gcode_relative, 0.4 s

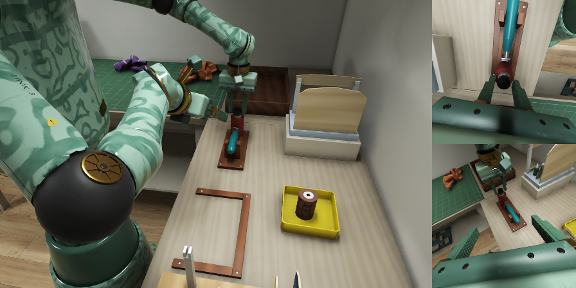R 389 -26 222, 46 62 -63, 80 -60 0, 110. L 520 156 120, 0 0 -100, -90 43 0, 35. Base. Camera 333 -662 580, 11 80 -58, 99 -15 -2

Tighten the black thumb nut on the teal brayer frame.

T2 G91 G1 X0.0 Y-0.2 Z-0.6 A-0.1 B0.2 C47.9 S34.9
